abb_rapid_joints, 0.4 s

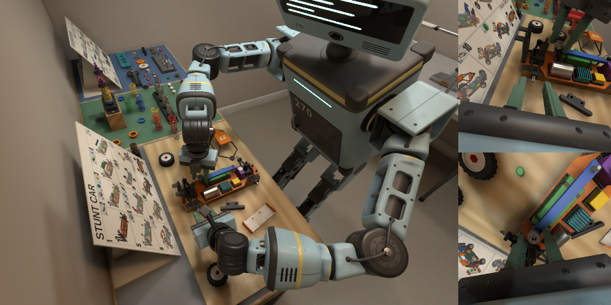R joints 118 11 -100 78 -85 82 -166, 542 -23 99, 0 0 -100, -78 62 0, 29. L joints 90 36 -72 74 124 -60 107, 589 101 88, 0 -85 -53, -100 0 -1, 30. Torso joints 425. Base. Camera 709 437 742, -35 -59 -73, -88 47 4
T_ROB_R: MoveAbsJ [117.8,11.1,-100.3,77.6,-84.8,81.5,-165.9], vmax, fine, tool0;
T_ROB_R: g_MoveTo 29.5;
T_ROB_L: MoveAbsJ [89.5,36.5,-71.7,73.6,124.2,-59.5,106.6], vmax, fine, tool0;
T_ROB_L: g_MoveTo 30.1;
Set_torso [424.9];
Set_base [0.0,0.0,0.0];

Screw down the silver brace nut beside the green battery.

T_ROB_R: MoveAbsJ [117.9,11.2,-100.3,77.6,-84.8,81.5,-164.3], vmax, fine, tool0;
T_ROB_R: g_MoveTo 0.1;
Set_base [0.1,0.0,0.0];
